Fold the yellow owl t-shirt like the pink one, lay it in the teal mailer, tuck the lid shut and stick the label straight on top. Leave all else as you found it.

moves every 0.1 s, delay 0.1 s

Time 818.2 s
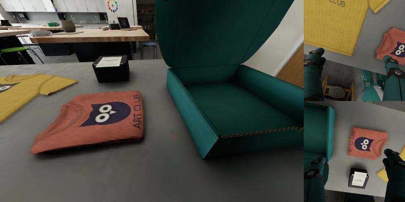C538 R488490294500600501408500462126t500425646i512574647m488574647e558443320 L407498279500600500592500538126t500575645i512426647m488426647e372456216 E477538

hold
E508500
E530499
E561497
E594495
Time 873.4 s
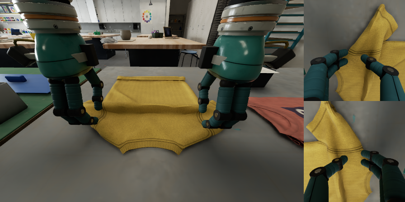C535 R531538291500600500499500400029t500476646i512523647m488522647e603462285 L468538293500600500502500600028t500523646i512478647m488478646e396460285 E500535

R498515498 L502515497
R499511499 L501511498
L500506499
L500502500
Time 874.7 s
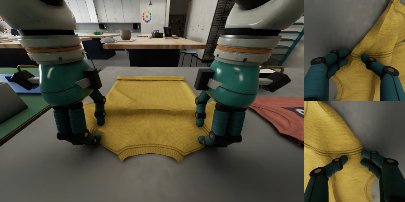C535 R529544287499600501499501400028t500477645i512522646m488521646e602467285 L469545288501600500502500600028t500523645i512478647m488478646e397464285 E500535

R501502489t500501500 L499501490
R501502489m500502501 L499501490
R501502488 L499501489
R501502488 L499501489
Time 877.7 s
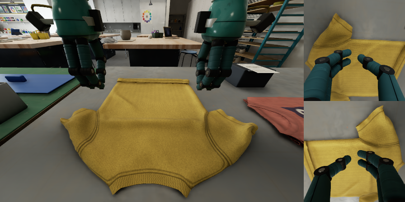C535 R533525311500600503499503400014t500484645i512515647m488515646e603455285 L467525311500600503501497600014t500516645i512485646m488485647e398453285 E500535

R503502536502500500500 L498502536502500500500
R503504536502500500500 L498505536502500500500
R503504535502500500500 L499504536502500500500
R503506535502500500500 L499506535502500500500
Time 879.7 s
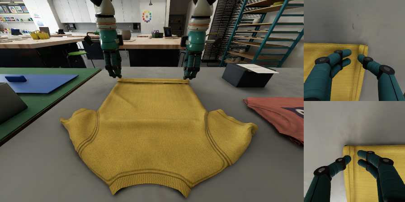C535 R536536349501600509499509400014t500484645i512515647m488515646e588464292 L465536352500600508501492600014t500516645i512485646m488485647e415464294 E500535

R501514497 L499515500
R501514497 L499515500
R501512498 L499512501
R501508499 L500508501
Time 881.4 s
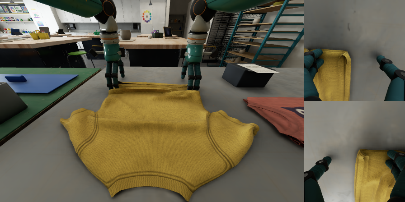C535 R537545350500600507499507400121t500441645i512578639m488579639e587469292 L465545355500600507501493600118t500559645i512423640m488423639e419470295 E500535

R501500503i500480507m500490504 L500499503499500500500i500519506m500512505
R500500503i500479507m500480507 L500500503i500520506m500520507
R500501504499500500500i500481505m500479506 L500501503i500514504m500519506
R500502504t500501500i500483504m500485505 L500502504t500499500i500510503m500514504
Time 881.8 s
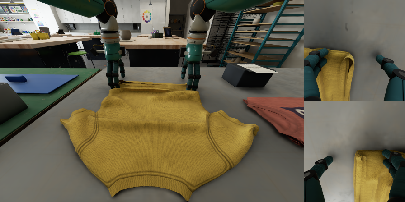C535 R537544352500600506499506400104t500443645i512563645m488565644e585470293 L465545357500600506501494600103t500557645i512439645m488435645e421470295 E500535

R500503504i500486503m500489503 L500502504500500500500i500508502m500512502
R500503505i500488502m500491502 L500503504m500511502
R501504505500500499500 L500503505500500500500i500505501m500510501
R501504505t500499500m500493501 L500503505t500501500m500508501
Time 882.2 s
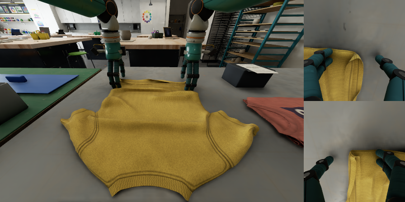C535 R537544353500600504499504400095t500443645i512554647m488557646e584470294 L465545358500600504501496600096t500556645i512445647m488443646e423470296 E500535

R501504505 L500503505
R500504505i500497501 L500503504i500502501m500505501
R500504505501500500500i500498501m500496501 L500503504500500500500
R500504505i500499500 L500503505i500501500m500503501
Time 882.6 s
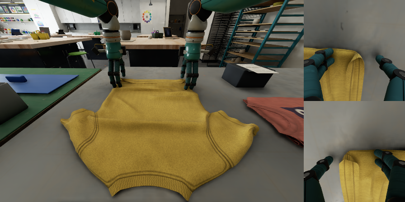C535 R537544355500600503499503400094t500443645i512552647m488555647e581470294 L465545359500600503501497600094t500557646i512446647m488447647e425471296 E500535

R500504505501500500500i500499500m500497501 L500503505i500501500m500502501
R500504505i500500501 L500503505m500501501
R500504504501500500500i500501500m500497501 L500503505i500499500m500501501
R501504504 L500503505500500501500
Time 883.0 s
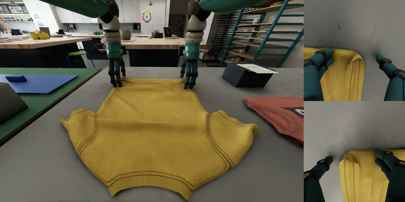C535 R537544356500600502499502400095t500443645i512554647m488555647e580471295 L465545361501600503501497600095t500557646i512446647m488445647e427471297 E500535

R501504505501500500500i500501500 L500503505
R501503505 L500503504
R500503505m500496500 L500502504i500499500
R500503504500500499500 L500502504500500500500
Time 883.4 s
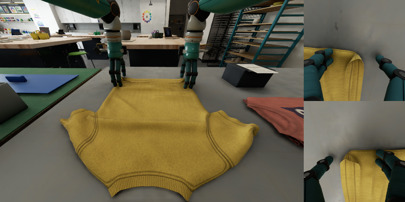C535 R537544357500600502499502400096t500443645i512556647m488556647e578471295 L465545362500600502501498600096t500557646i512445647m488444647e430472297 E500535

R500503504 L500503504
R500503503501500500500i500499499 L500502503m500503500
Rm500498500 L500502502
Rm500498501
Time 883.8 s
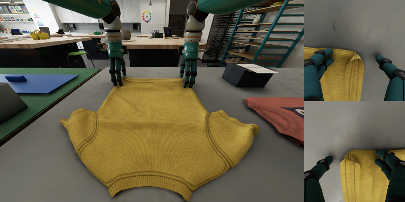C535 R537544358500600501499501400095t500443645i512556647m488555646e576472295 L465545363500600501501499600096t500557646i512444647m488444647e432472297 E500535

hold
Rm500498501
Rt500505500i500494500m500494500 Lt500496500i500503500m500505500
R501501501t500512500i500487500m500488500 L500500501t500488500i500511500m500512500
R500498501t500512500i500487500m500488500 L500497500t500488500m500512500
R500495501t500509500i500487500m500487500 L500494500t500491500i500511500m500512500
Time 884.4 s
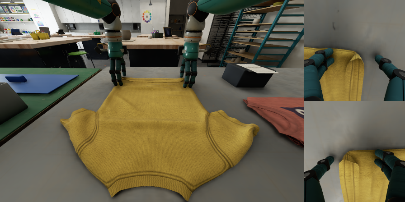C535 R537544358500600501499501400087t500447646i512550646m488552646e577472295 L465545363500600501501499600089t500553646i512447647m488448647e432472297 E500535

R499492501t500505500i500487500m500488500 L500491500t500495500i500511500m500512500
R499490500t500504500i500488500m500488500 L501490499t500497500i500511500m500512500
R498491499t500505500i500488500m500488500 L502491499t500495500i500512500m500512500
R498492499t500508500i500488500m500488500 L502492498t500493500i500512500m500512500
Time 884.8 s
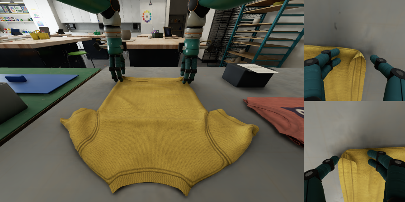C535 R537541358500600502499502400062t500456646i512535646m488537647e577470295 L465541363500600502501498600065t500544646i512461647m488463647e430470297 E500535

R497493499t500512500i500489500m500488500e500492501 L503492498t500489500i500513500m500512500
R494496498t500512500i500489500m500488500 L505495497t500488500i500513500m500512500
R492499497t500512500i500490500m500488500 L508499495t500488500i500513500m500512500
R491500497t500512500i500496500m500495500 L509500495t500488500i500506500m500505500
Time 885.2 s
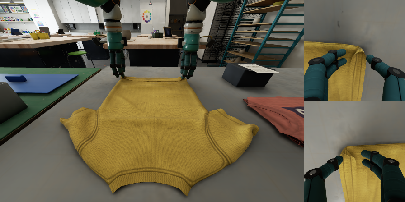C535 R535538358500600502499502400038t500468646i512522646m488523647e577467296 L467538362500600502501498600041t500534646i512475647m488477647e429468297 E500535

R491500498t500512500i500496500m500495500 L509501496t500488500i500506500m500505500
R490501498t500503499i500497499m500497499 L509501496t500497499i500504499m500503499
R490501497t500510496i500489497m500489497 L509500496t500490496i500512496m500511497
R490500497t500502500i500499500m500499500 L509500496t500497500i500502500m500501500
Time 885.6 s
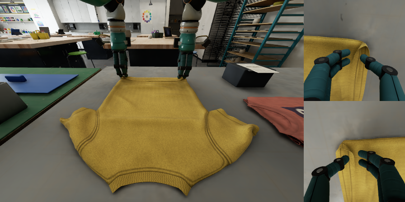C535 R531538356500600502499502400018t500480646i512516646m488516647e575467296 L470538360500600502501498600020t500521646i512484647m488484647e430467297 E500535

R491500498t500510497i500496498m500495498 L509501496t500490498i500506498m500505498
R491500498t500498502i500505502m500504502 L510501495t500501502i500496501m500496501
R490500497t500501500i500500501m500499500 L509500496t500499500i500499500m500501500
R489500497t500497502i500504502m500504501 L509500496t500502501i500495501m500496501
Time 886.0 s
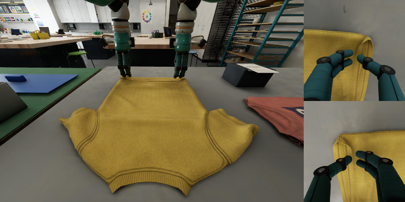C535 R527538355500600502499502400007t500487643i512511645m488511645e573467296 L474538358500600502501498600008t500514644i512490645m488489645e431467298 E500535

R490501497 L509500496t500501501i500497501m500498501
R491500498 L509500496
R491500497 L509500495
R490500497 L509501495
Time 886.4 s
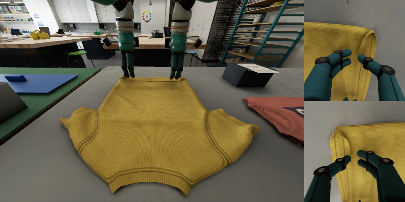C535 R522537354500600502499502400014t500484645i512515647m488515646e570467297 L479537356500600502501498600014t500517645i512485646m488485646e433467298 E500535

R490501497 L509501496
R491502498 L509502496
R493503498 L507503495
R495506498 L505506496
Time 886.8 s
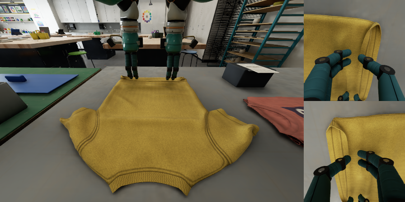C535 R519538353500600502499502400014t500484645i512515647m488515646e569468297 L482538354500600502501498600014t500517646i512485646m488485647e434467298 E500535

R497508498 L502508498
R499508499 L501508499
R500506500 L501505500
R500503500 L501503500
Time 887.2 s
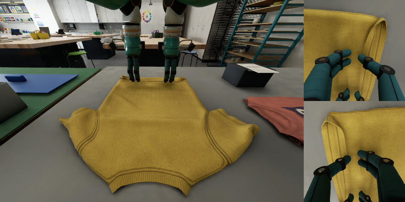C535 R517541352500600502499502400014t500484645i512515647m488515646e567469297 L484541353500600502501498600014t500517646i512485646m488485647e435469298 E500535

hold
hold
hold
R500501500 L500501500
R500503500 L500502500
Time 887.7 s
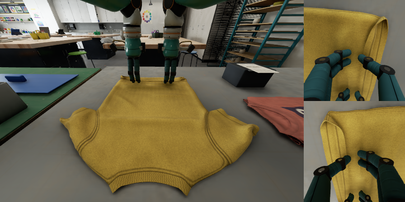C535 R517541352500600502499502400014t500484645i512515647m488515646e567470297 L484541353500600502501498600014t500517646i512485646m488485647e435469298 E500535

R500504500 L500504500
R500505500 L500506500
R500505500 L500506500
R500505499 L500506500
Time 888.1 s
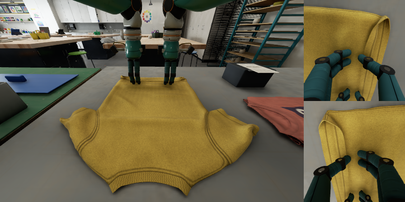C535 R517543352500600502499502400014t500484645i512515647m488515646e567471297 L484543353500600502501498600014t500517646i512485646m488485647e435470298 E500535

R500504499 L499505500
R500504500
L499503500
Lt500499500
